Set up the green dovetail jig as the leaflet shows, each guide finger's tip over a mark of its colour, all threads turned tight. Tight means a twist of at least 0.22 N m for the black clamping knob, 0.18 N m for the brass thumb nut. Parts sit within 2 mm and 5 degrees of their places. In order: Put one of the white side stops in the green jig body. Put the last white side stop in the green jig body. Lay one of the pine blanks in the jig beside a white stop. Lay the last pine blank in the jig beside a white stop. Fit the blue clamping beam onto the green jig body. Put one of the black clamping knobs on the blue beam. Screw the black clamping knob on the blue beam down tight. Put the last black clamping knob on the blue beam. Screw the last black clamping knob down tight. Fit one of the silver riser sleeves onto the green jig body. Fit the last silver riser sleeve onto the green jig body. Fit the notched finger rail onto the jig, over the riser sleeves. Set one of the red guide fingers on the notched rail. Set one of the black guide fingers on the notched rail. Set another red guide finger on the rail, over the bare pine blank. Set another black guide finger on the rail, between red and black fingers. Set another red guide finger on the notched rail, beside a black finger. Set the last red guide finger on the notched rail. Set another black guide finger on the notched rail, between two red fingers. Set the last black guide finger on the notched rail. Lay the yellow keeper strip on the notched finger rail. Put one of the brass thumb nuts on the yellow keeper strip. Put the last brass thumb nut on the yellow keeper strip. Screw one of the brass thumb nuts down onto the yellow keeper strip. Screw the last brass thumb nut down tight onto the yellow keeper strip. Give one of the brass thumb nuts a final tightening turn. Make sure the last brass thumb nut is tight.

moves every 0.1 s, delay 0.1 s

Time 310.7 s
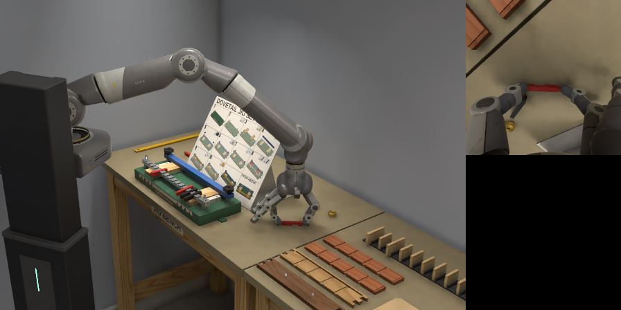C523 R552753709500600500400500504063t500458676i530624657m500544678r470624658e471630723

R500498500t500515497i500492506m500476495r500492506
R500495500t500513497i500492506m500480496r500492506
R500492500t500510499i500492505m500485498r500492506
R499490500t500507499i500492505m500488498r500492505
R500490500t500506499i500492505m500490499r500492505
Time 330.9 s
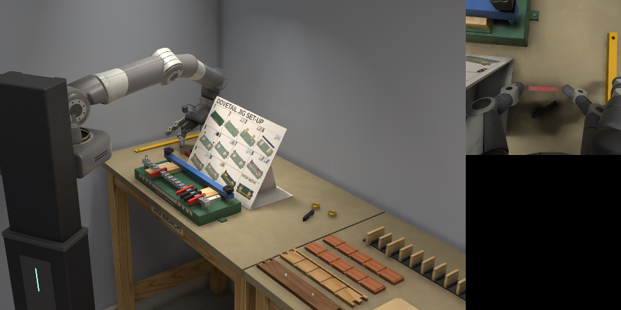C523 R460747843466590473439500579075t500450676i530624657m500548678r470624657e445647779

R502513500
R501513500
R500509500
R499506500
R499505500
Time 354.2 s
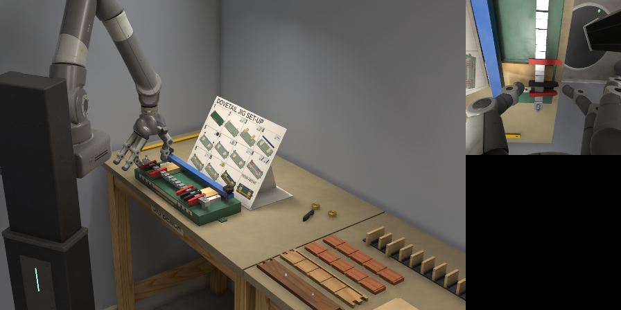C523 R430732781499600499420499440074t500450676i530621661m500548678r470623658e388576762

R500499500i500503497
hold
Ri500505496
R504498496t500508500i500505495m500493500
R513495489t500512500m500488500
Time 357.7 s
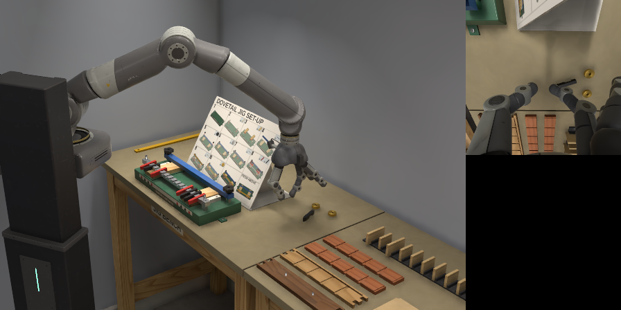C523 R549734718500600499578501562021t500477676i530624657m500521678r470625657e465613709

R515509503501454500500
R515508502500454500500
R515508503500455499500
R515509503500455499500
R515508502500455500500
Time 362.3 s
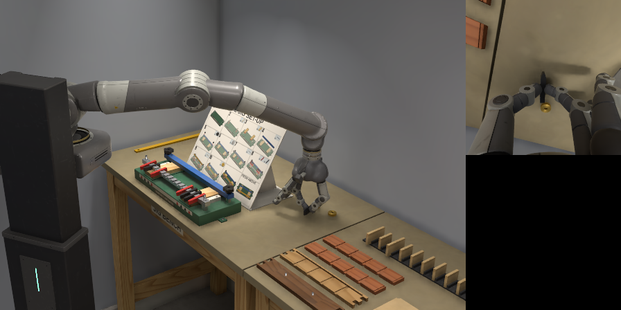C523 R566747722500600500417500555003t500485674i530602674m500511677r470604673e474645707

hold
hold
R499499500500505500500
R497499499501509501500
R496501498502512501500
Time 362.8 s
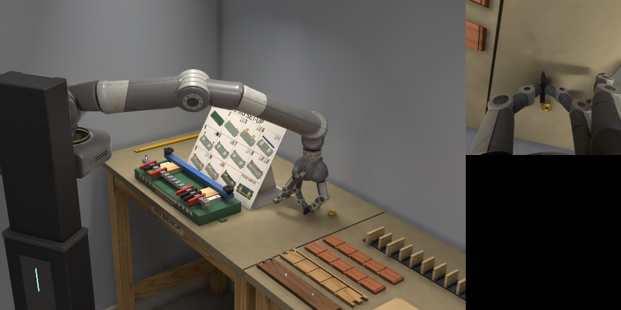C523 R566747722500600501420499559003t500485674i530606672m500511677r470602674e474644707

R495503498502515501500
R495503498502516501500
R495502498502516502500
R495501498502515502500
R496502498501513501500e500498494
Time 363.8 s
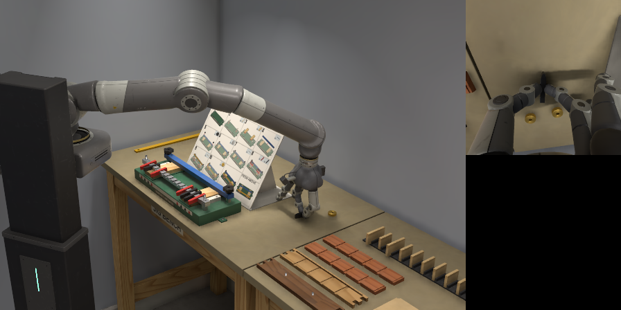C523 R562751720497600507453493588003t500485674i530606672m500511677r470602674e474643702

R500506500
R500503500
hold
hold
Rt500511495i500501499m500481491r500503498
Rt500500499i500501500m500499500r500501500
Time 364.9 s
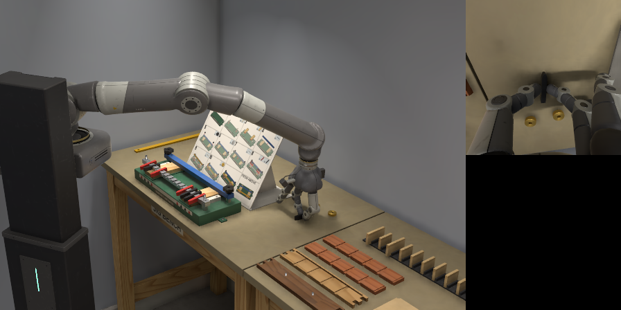C523 R562753720497600506454493588009t500484673i530605672m500516677r470602674e474645703

Rt500493502
R500498499t500492502i500505497
R500491499t500492502
R500485499t500495502i500505496r500503498
R499482500t500500501i500508494r500512492
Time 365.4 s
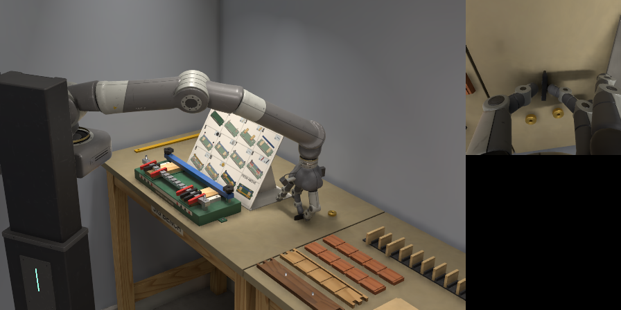C523 R562751720497600506454493588018t500477675i530608671m500519677r470604673e474643702

R500486500i500506495m500501501r500510493
R501494501i500515489r500515489
R500500501i500513490
Ri500510492r500507494
Rr500505496
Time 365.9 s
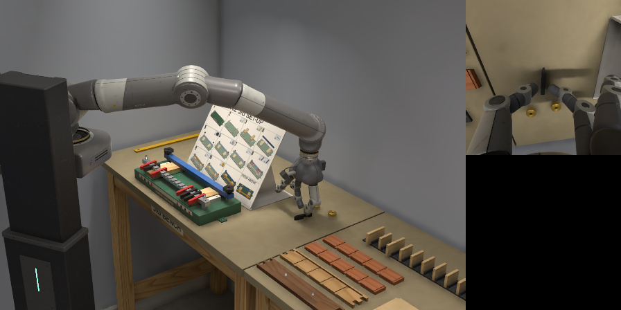C523 R562746720497600507454493588019t500478676i530617664m500520678r470618663e474640702

Ri500505496r500505496
R500499500500502500500t500496500m500504500r500505496
R500497500500511501500t500488500m500513500r500505496
R499496500499521501500t500480500i500505496m500520500
R500497500499531502500t500475500m500524500
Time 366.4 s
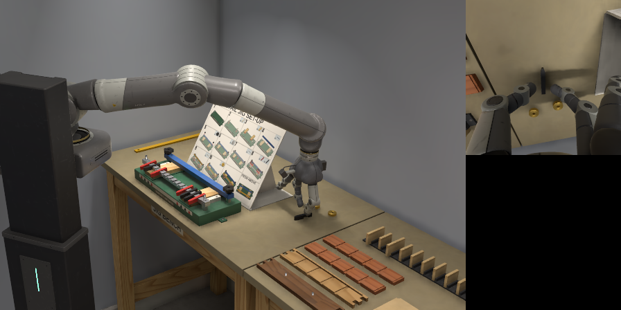C523 R562745720497600507465493593033t500471676i530621660m500527678r470623659e473640702

R500498500499539502500
R499499500498543503500t500489500
R499499500498545503500
R500500501498546502500
R500500501498545502500
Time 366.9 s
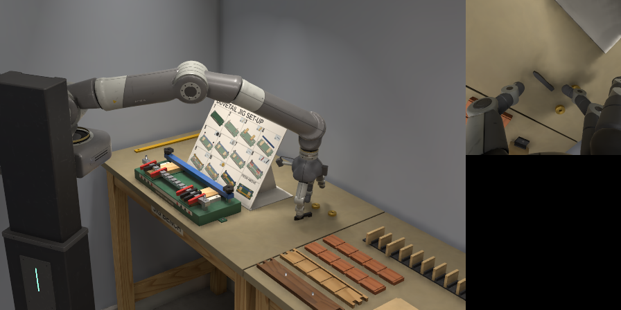C523 R562745720498600505542496591074t500450676i530624657m500548678r470624657e473637706

R499499500499545502500
R500499500499545502500
R500499500498545502500
R500500500498545501500e500497505
R499499501499545501500
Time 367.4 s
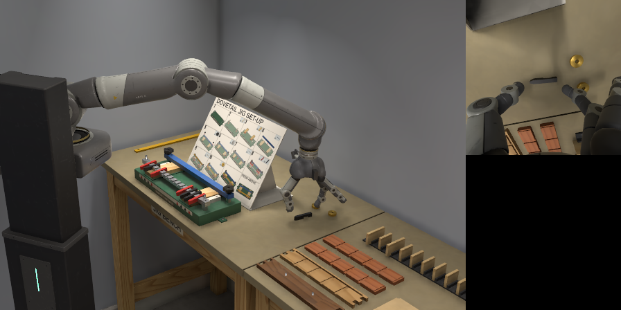C523 R562745720498600504597501525075t500450676i530625657m500548678r470624657e473636711

R499499499499545501500
R500499500499545501500
R500500501499545501500
R500500500499545501500
R499500500499545501500
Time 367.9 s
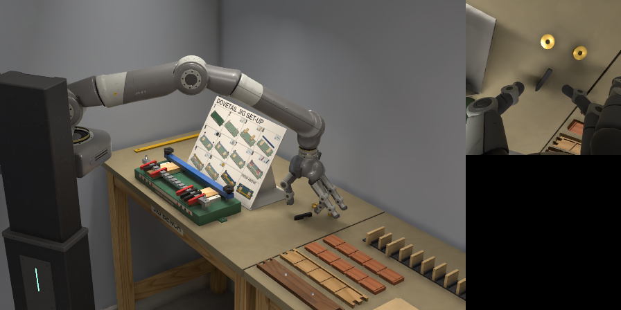C523 R562744720499600503581503441075t500450676i530625657m500548678r470624657e473635715

R499500500499545501500
R500499501499545501500
R500499500499545501500
R500500500499545501500
R500500500499545500500
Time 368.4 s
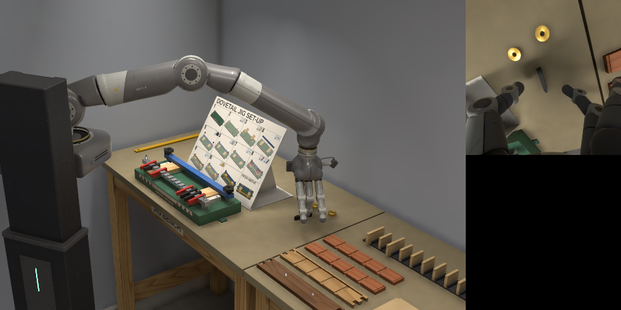C523 R562744720499600502505502400075t500450676i530625657m500548678r470625657e472635721

R500499501499545500500
R500499500499544500500
R500500500499542500500
R500501500499536500500
R500502501499529500500
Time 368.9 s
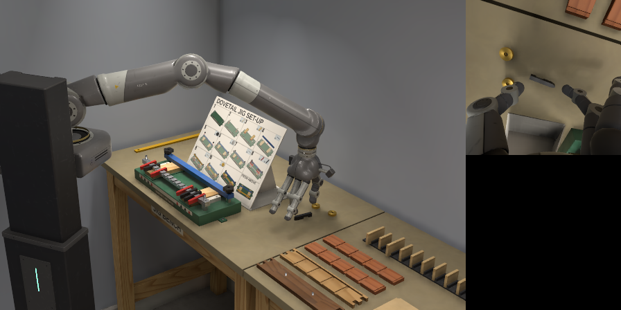C523 R562744720500600501429501430075t500450676i530625657m500548678r470625657e471636727

R500506500499521500500
R500509500500512500500
R500506500500505500500
R500501499
R499499500500500500500
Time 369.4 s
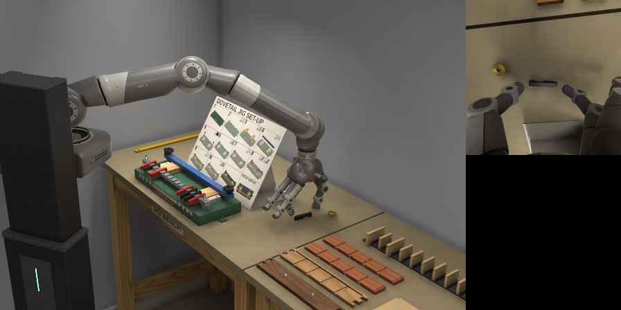C523 R562747720500600500412500453075t500450676i530625657m500548678r470625657e472639729

hold
R500500500
hold
R500500499
hold
hold
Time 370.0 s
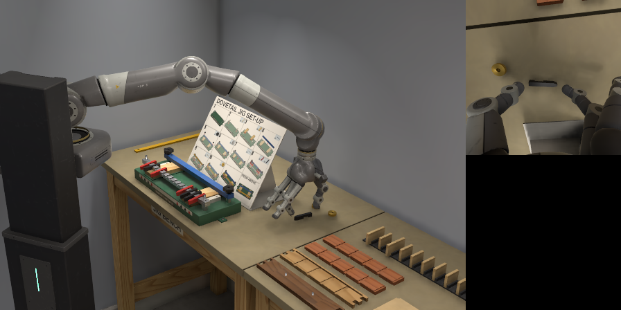C523 R562747720500600500412500453075t500450676i530625657m500548678r470625657e472639729

hold
R500506501
R499512502
R499513502
R500510501
R500507500
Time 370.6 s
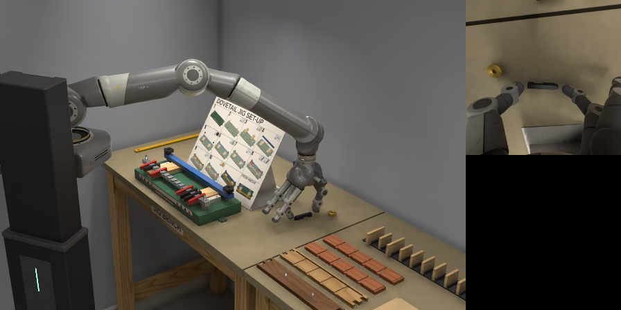C523 R562751721500600500412500453075t500450676i530625657m500548678r470625657e472642729

R500505500
hold
hold
Rt500504500m500496500
Rt500505500m500495500
Rt500505500
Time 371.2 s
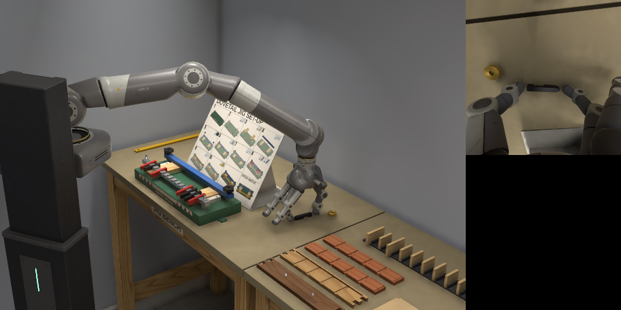C523 R562753721500600500412500453074t500450676i530625657m500548678r470625657e472643729

Rt500505500m500495500
Rm500495500
Rt500501500m500499500
Rt500510498i500497502m500485497r500497502
Rt500518496i500493506m500473494r500493506
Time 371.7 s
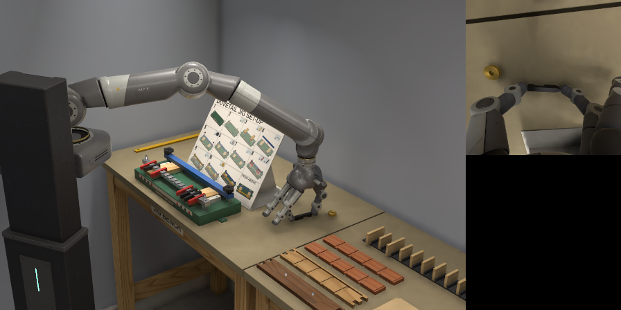C523 R562753721500600500412500453065t500456676i530624657m500544678r470624657e472643729

Rt500520496i500493506m500472494r500493506
R499498500t500517497i500492506m500476495r500492506
R499495500t500513498i500492506m500481497r500492506
R500492500t500510499i500492506m500485498r500492506
R500490500t500508499i500492505m500487498r500492505e499493498
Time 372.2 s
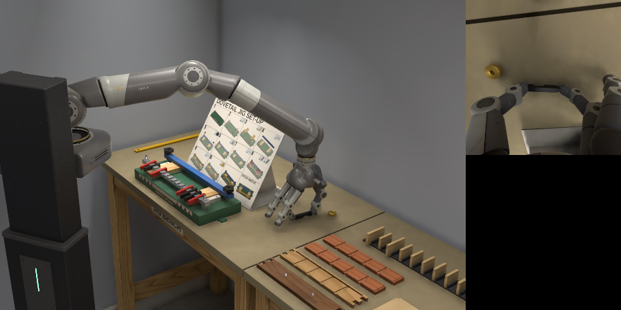C523 R562752721500600500412500453060t500458676i530613666m500542678r470613666e472642729

R500490500t500507499i500492505m500489498r500492505e499492497
R500491500t500506499i500493504m500491499r500493504
R500493501t500505499i500493504r500493504
R500495500m500492499r500495502
Ri500497501
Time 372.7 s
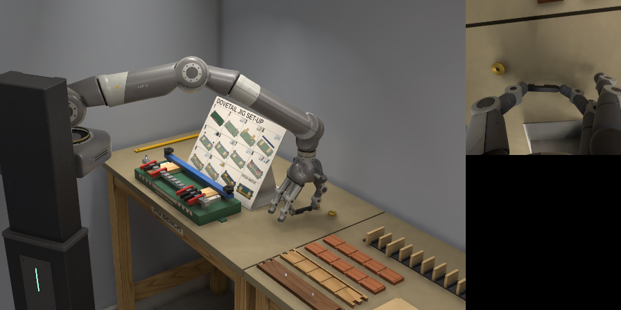C523 R562747721500600500412500453062t500458676i530602673m500542678r470602673e472639729

Rt500506499m500491498r500498501
Ri500498501m500490498r500498501
Ri500497501r500497502
R498498500t500507499i500496502m500490499r500497501
R491492501r500497501
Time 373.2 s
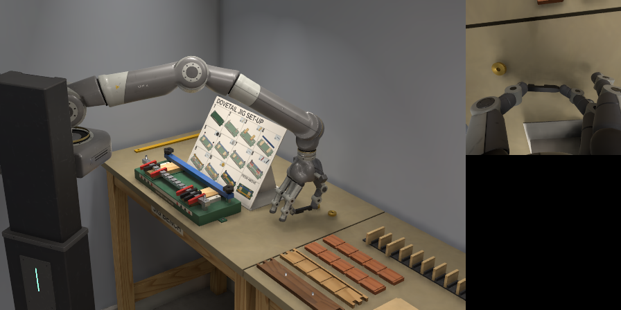C523 R562747721500600500412500453061t500458676i530597675m500542678r470597675e472639729

R482484502i500498501
R469480502500499500500
R458480502
R453480503500499501500
R452480503499498501500
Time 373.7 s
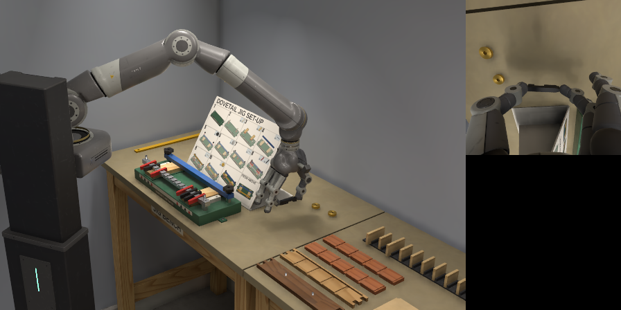C523 R546738722501600500412501452061t500458676i530595676m500542678r470595676e464619734

R452480502499498501500
R451480503
R451481504500499501500t500506499i500501500r500501500e470463501
R451484505500498501500e469466499
R451487509e469471502
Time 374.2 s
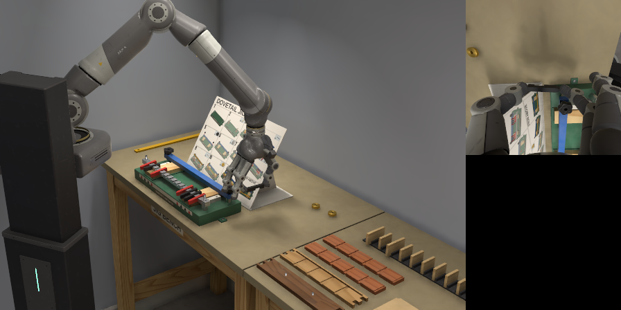C523 R519727723501600500414501449061t500458676i530596676m500542678r470596676e447595737

R451491514499499502500i500501499m500491498r500501499e470475505
R452496518499498502500
R453499519m500491499
R453500520500498501500m500490499
R453500521500498501500t500507499i500499501r500499501
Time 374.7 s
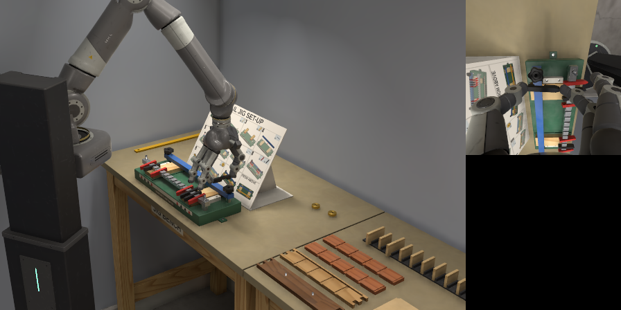C523 R492724732500600500415500447062t500458676i530597675m500542678r470597675e430580739

R453500522
R454500525500498501500i500498501r500498501
R456501528
R459502530500499501500e477492505
R461502533500498501500e478494506
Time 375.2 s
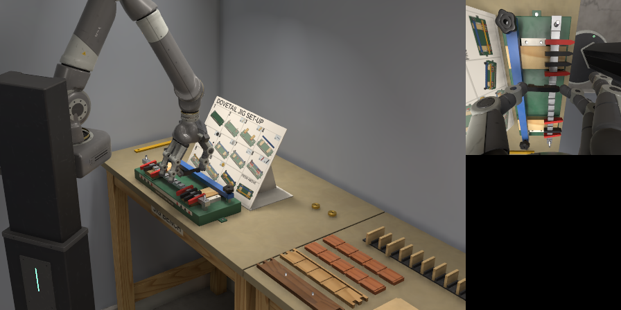C523 R466724745500600500417500444061t500458676i530595676m500542678r470595676e414573742

R462502535e479496509
R463502536500498501500e479497511
R464503536e480499511
R466503534500499500500e482500510
R469503531500499500500t500506499i500501499r500502499e484500511
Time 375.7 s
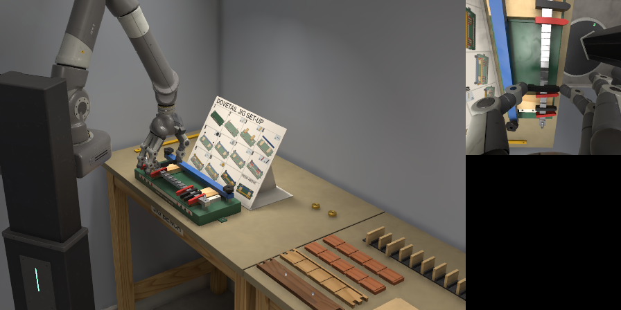C523 R445726765500600499419499442061t500458676i530595676m500542678r470595676e401571747

R474506525500499501500e487503514
R481510518i500502499e490506516
R489511511501499501500e496507514
R495510506501499500500e500506512
R498509502e503505510
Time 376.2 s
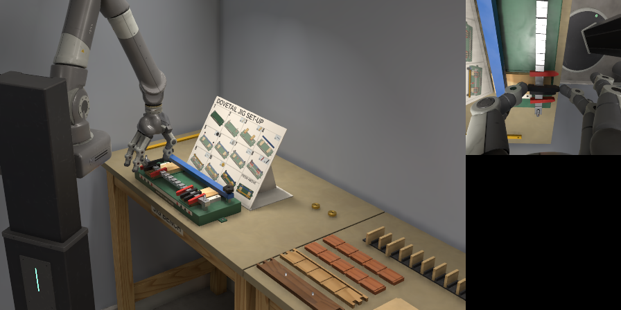C523 R434730775499600499420499440061t500458676i530597675m500542678r470596675e395573755

R499508500e504505507
R500505499e503503504
Re501501501
hold
hold
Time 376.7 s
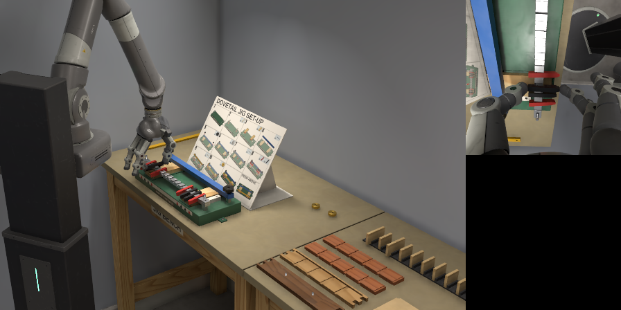C523 R434733776499600499420499440061t500458676i530597675m500542678r470596675e395575759

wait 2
R501501500
R501503501
R500503501
R500504500
R500506499
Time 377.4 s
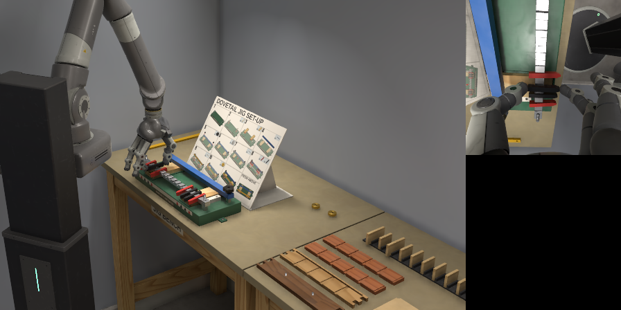C523 R434734776499600499420499440061t500458676i530597675m500542678r470596675e396576759

R500507500
R500507500
R500506500
R500504500
hold
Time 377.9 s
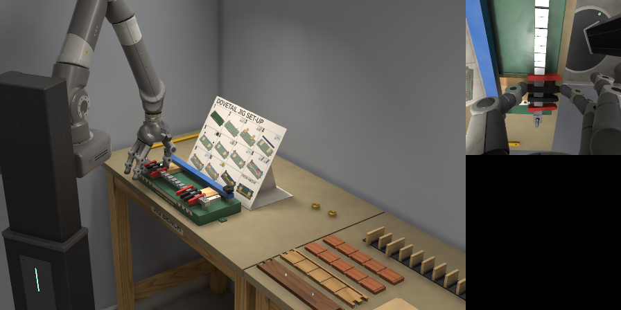C523 R434738776499600499420499440061t500458676i530597675m500542678r470596675e399577761

hold
R501502499
hold
R500498499
R500490499
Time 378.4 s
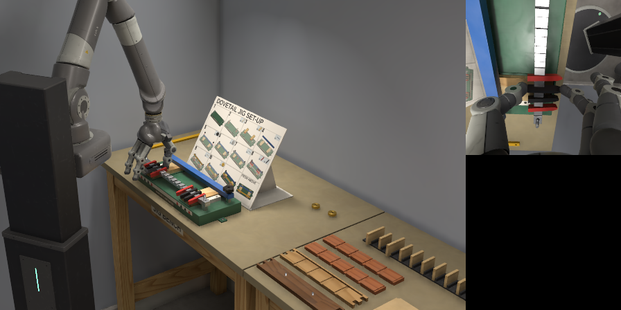C523 R434738776499600499420499440061t500458676i530597675m500542678r470596675e399578761

R501486499502500502500
R501487499506500505500
R502492497510500507500
R502496497512500509500e528496475
R502499497512500509500e528501480
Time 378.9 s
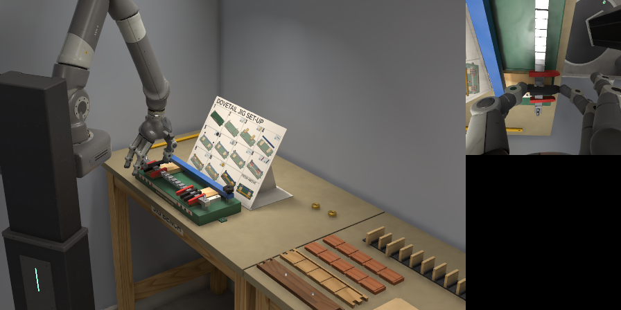C523 R434732775491599510420499440061t500458676i530597675m500542678r470596675e403573752

R501500499512500509500
R502499498512500509500
R503499498511500508500
R502500499508500506500
R501502499506500504500
